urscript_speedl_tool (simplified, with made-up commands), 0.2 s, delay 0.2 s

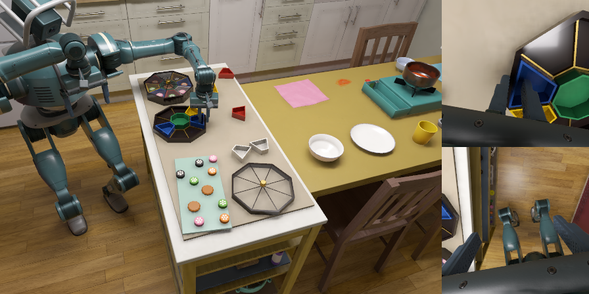R -393 684 872, 0 100 0, -78 0 -62, 110. L -25 891 1080, 0 100 0, -100 0 -5, 20. Base. Camera 937, 4 70 72, 100 -5 0

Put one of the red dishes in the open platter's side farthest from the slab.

right: speedl(in_tool([0.000, 0.000, 0.000, 0.00, 0.00, 0.00]), a=5)
right: rq_move(0)
left: speedl(in_tool([0.000, 0.000, -0.051, 0.00, 0.00, 0.00]), a=5)
left: rq_move(209)
set_base([0.000, 0.000, 0.00])
